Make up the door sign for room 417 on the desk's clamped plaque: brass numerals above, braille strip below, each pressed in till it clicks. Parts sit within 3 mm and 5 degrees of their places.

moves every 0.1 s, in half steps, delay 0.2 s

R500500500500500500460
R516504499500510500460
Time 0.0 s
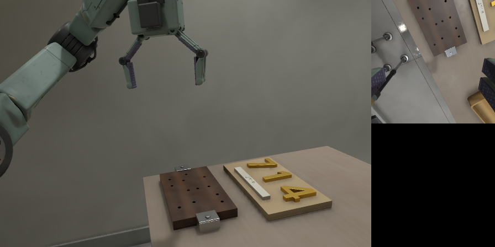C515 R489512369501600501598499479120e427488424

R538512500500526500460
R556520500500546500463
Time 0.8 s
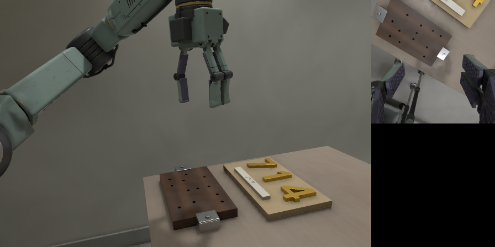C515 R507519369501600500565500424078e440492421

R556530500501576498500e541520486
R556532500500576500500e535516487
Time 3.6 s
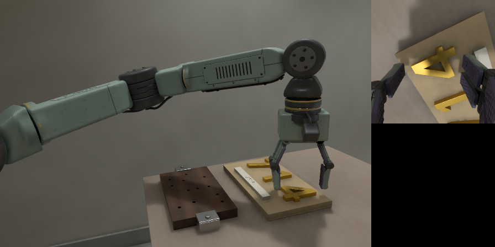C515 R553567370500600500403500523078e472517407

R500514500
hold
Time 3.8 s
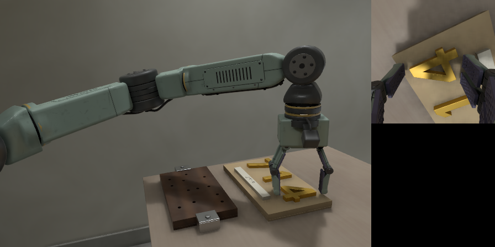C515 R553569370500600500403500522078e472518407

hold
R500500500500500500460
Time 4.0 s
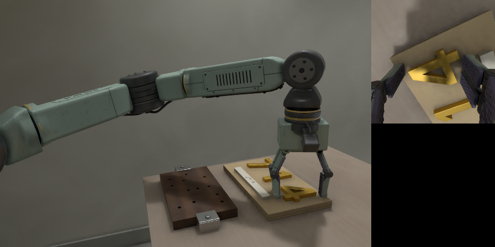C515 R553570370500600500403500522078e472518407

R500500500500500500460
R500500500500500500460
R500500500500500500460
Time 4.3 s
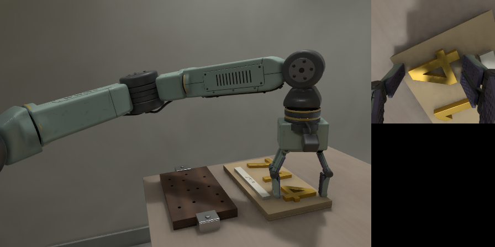C515 R553570370500600500403500522077e472518407

R500500500500500500490
R500500500500500500490
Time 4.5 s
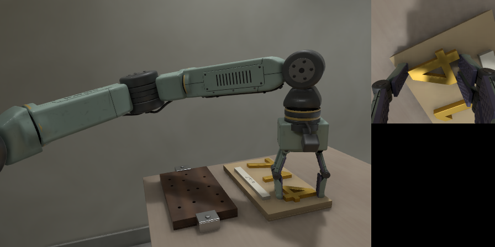C515 R553571370500600500403500522068e472519407

R500500500500500500490
hold
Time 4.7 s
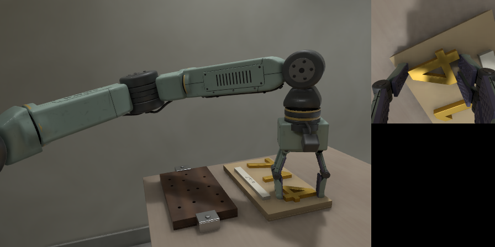C515 R553570370500600500403500522068e472518407

R500496500
R500482500
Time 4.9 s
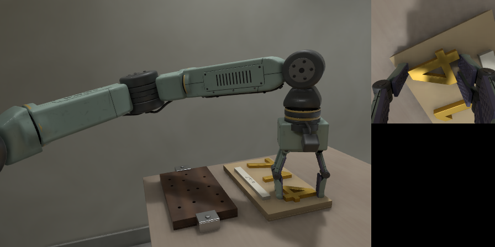C515 R553570370500600500403500522067e472518407

R497464500
R488456506
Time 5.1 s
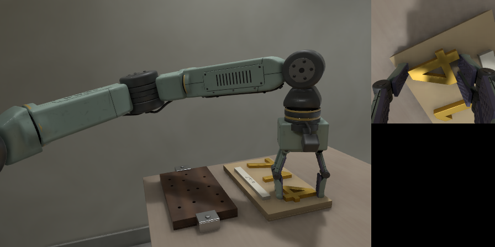C515 R553570370500600500403500522067e472518407

R475458513
R452468526
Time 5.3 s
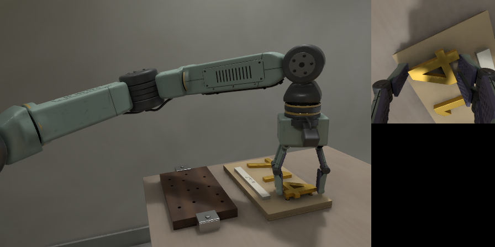C515 R553566370500600500403500522067e471515407

R432476536
R413484544
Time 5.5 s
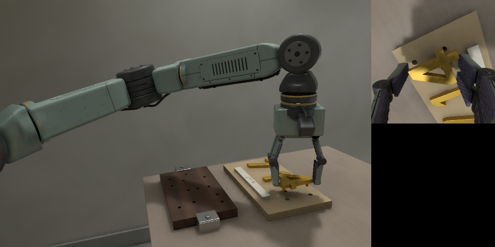C515 R551562371500600500403500523067e469514409

R405488547
R402494551499500502500
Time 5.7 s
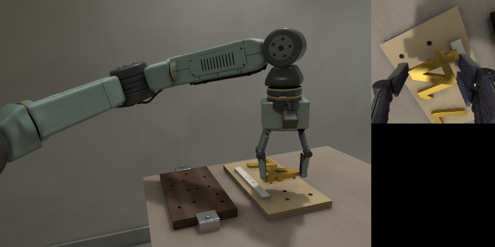C515 R542559376501600500403501522067e459513417

R402498551
R401504549
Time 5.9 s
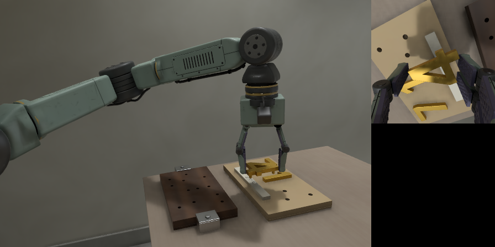C515 R534559380501600501403501522067e454513421

R401508549
R406514549e397490531
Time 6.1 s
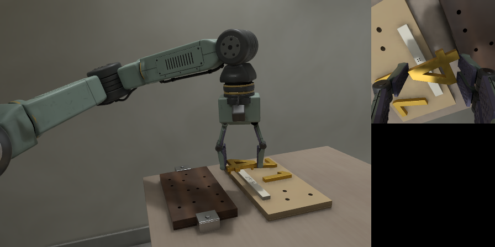C515 R521558386501600500403501522067e439513429

R417518542e404484522
R442522529
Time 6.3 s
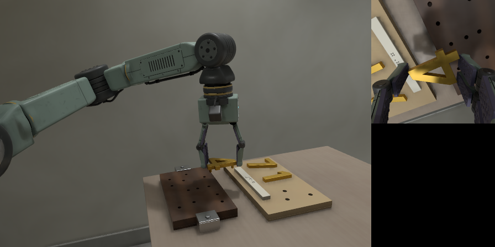C515 R511560391501600500403501523067e428513432

R464524517
R485516509
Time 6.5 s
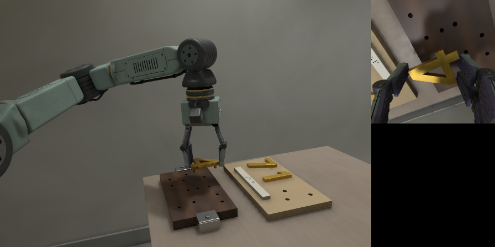C515 R504561395501600500403501523067e423512433

R495506504500502500500
hold
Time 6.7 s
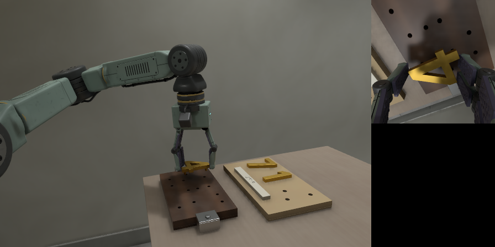C515 R500564397500600500403500523067e418514434

R500500500
hold
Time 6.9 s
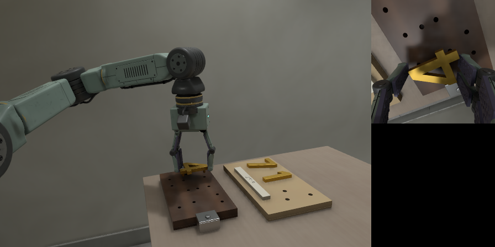C515 R500564397500600500403500523067e418514435

R500506500
R499512502
R499516502
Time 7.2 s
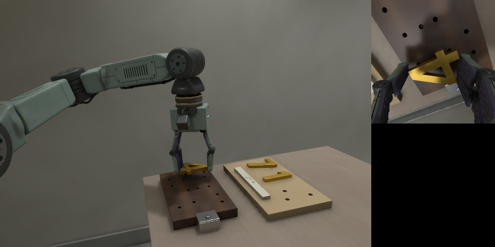C515 R500565397500600500403500523067e418514435

R499516502
R500518500
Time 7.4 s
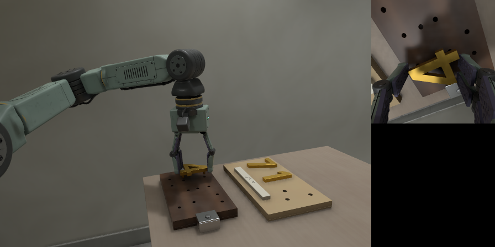C515 R500566397500600500403500523067e418515435

R500522500
R500530500
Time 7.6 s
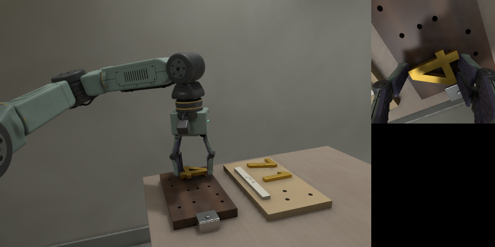C515 R499568397500600500403500523067e418516435

R500532500
R500532500
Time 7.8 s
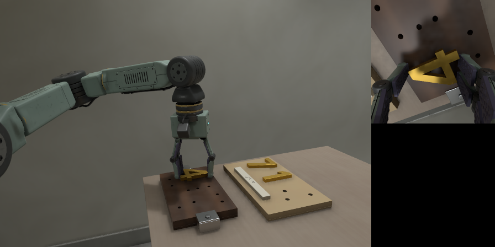C515 R500570397500600500403500523067e418516435

R499530502
R499514502
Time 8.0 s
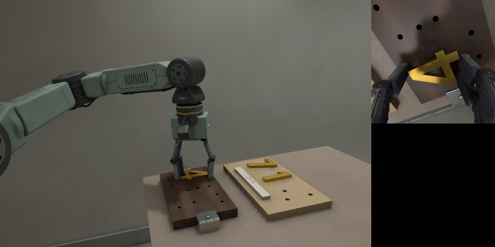C515 R500570397500600500403500523068e418516435

R499498502
R499496502
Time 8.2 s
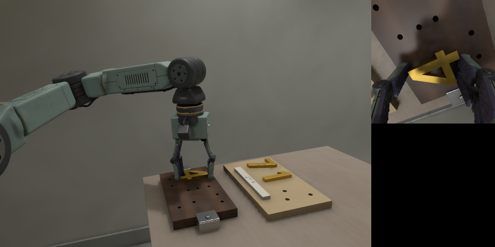C515 R500570397500600500403500523067e418516435

R499494502
hold
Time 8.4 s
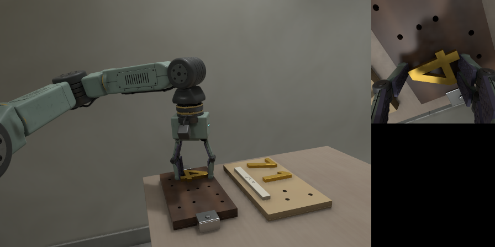C515 R500570397500600500403500523067e418516435

hold
R499494502500500500510
R499494502500500500507
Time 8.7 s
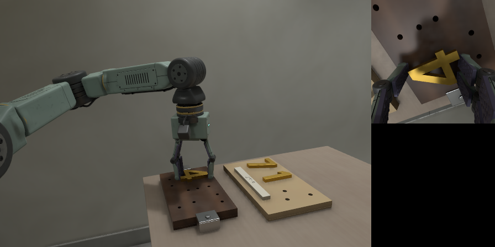C515 R500570397500600500403500523067e418516435

hold
hold
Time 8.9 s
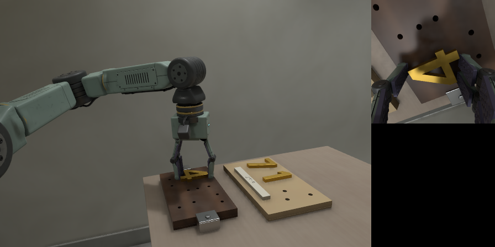C515 R500569397500600501403500523071e418516435

R501492498
R501476498
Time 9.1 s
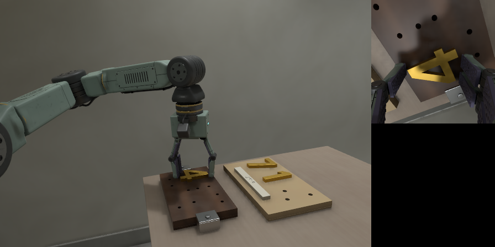C515 R499569398500600500403500523074e418516435

R511468499500490500500
R529470495500476500500
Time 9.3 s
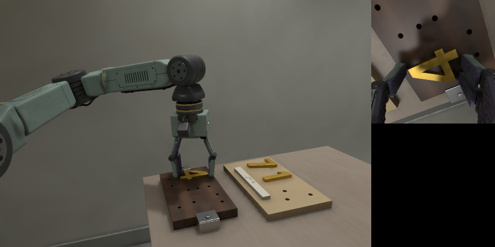C515 R500567397500600500403500523074e418515435

R545476492500458500500
R553482491500442500500
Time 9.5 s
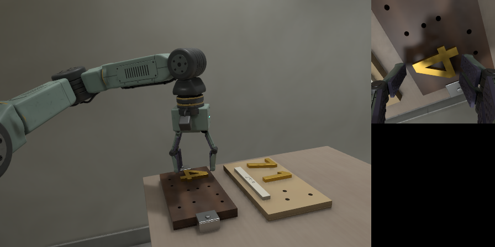C515 R502563397500600500401500515074e421512434

R553488491500432500500
R556492490500428500500
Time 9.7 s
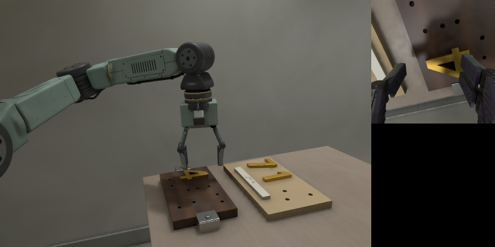C515 R506562396500600500400500501074e423511433

R557494489500428500500
R556494490500428500500
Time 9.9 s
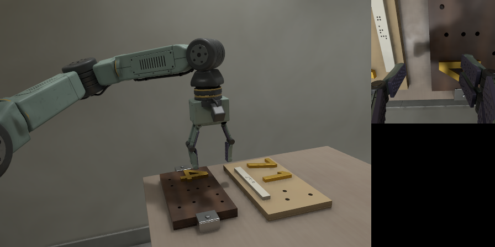C515 R514560395499600500405499469074e431507430

R556496490501426498500
R556498490501428498500
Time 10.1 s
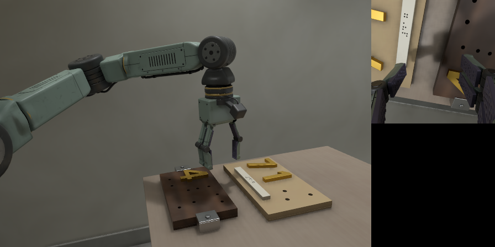C515 R519560394499600500416499445074e437505428

R556500490501428498500
R556500490501430498500
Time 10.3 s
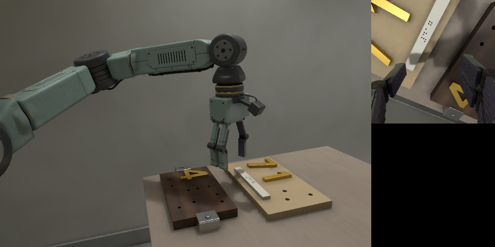C515 R525559393499600500434500425074e442504425

R556502490501430498500
R556504490500428500500
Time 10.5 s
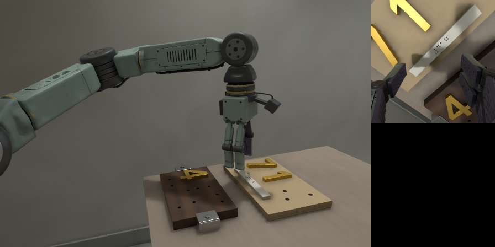C515 R530560392499600500450500414074e444503424

R556508490500430500500
R554512489501440498500
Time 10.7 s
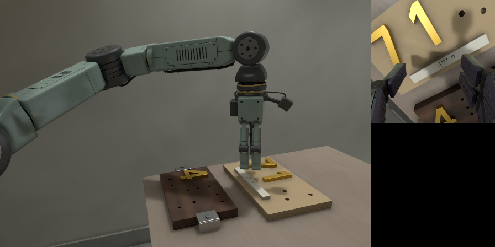C515 R536560391499600500473500404074e449502421

R547516491501452498500
R538522494501466498500
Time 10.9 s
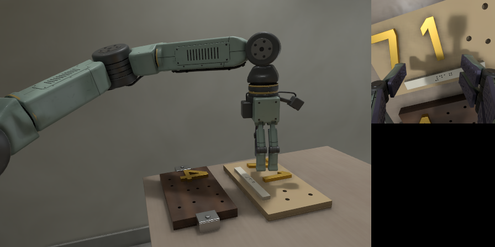C515 R542561390499600500498500400074e455502417

R522518497501482498500
R510510497501492498500
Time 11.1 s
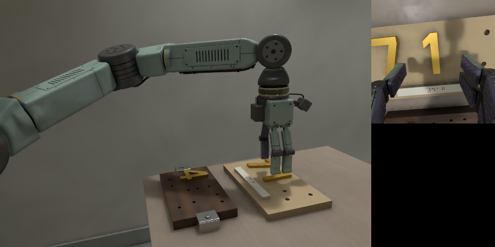C515 R547562389499600500514500401074e459503414

hold
hold
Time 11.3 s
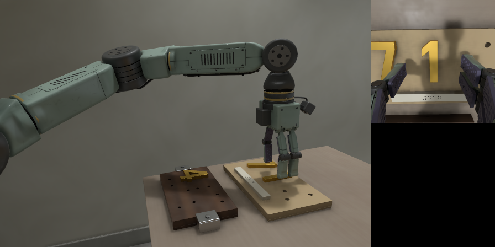C515 R549564389500600500520501402074e462504412

hold
R500512500498500499460
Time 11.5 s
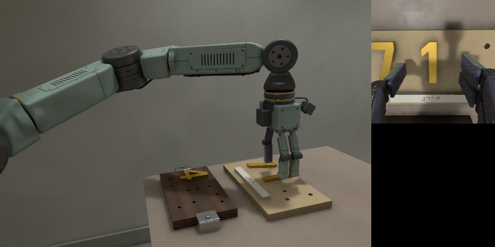C515 R549564389500600501520501402074e462504412

R500524500498498499460
R500530500500498500460
R500524500500498500460
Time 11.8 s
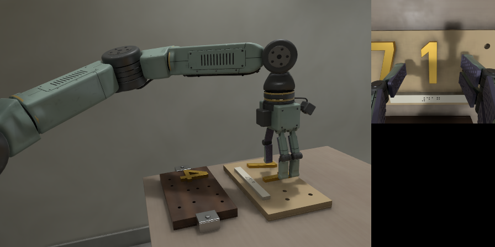C515 R549566389500600500520500402071e461505413

R500512500500500500466
hold
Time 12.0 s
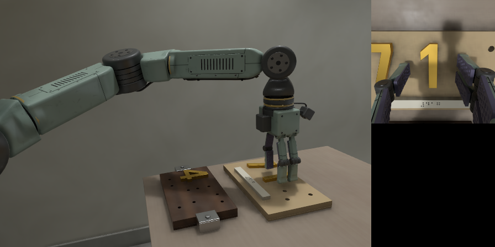C515 R549569389500600500521500402056e462506413

R500500500
hold
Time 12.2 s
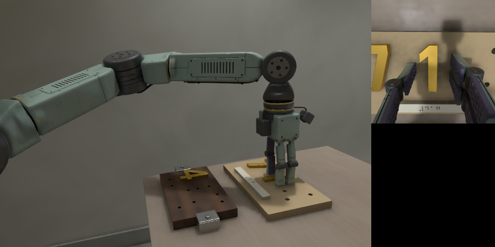C515 R549570389500600500521500402043e462507413

R500500500500500500474
hold
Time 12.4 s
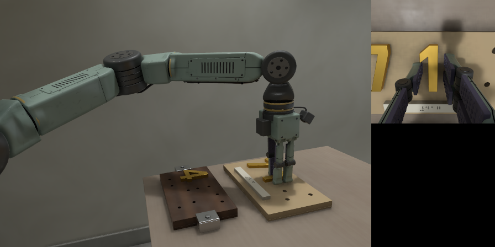C515 R549570389500600500521500402026e462507413

hold
hold
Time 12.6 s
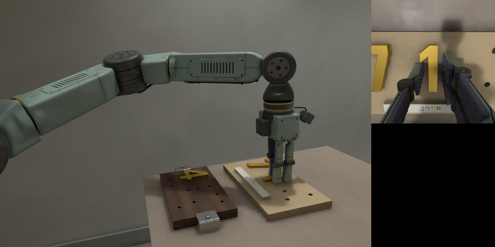C515 R549570389500600500521500402023e462507413

hold
hold
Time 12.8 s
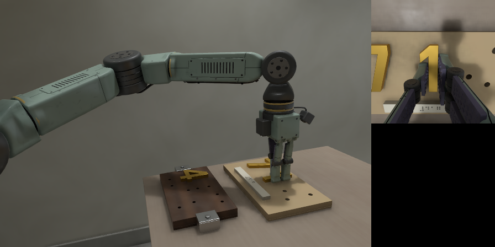C515 R549570389500600500521500402013e462507413

hold
hold
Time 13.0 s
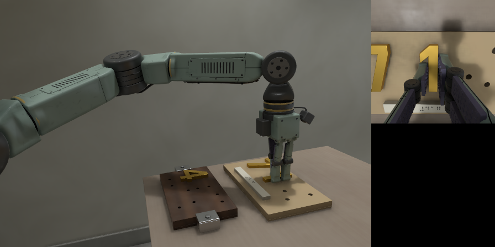C515 R549570389500600500521500402012e462507413

R500496500
R500482500
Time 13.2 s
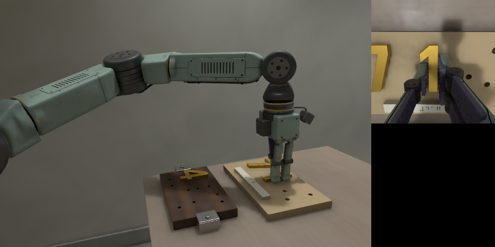C515 R549570389500600500521500402012e462507413

R498464499
R487456497
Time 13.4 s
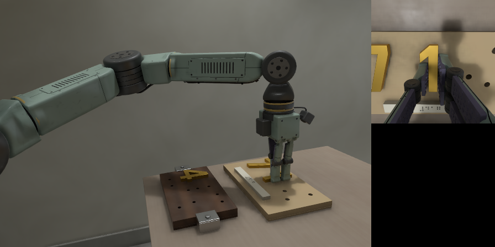C515 R549570389500600500521500402012e462506413

R470460497
R447466494
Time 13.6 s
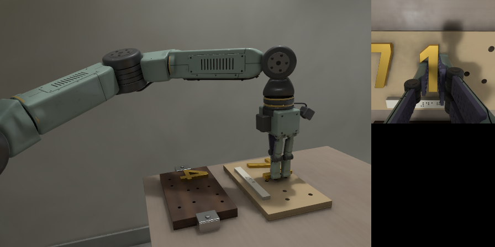C515 R549566389500600500521500402012e461505413

R425474492
R407484489e425484541
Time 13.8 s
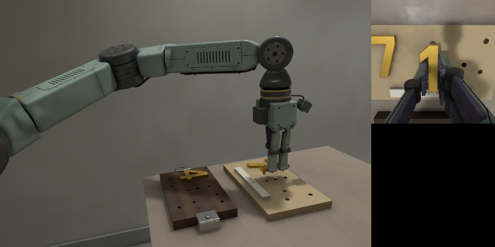C515 R544561388501600500521500402012e456501415

R397492488e422510548
R393498488e422516545
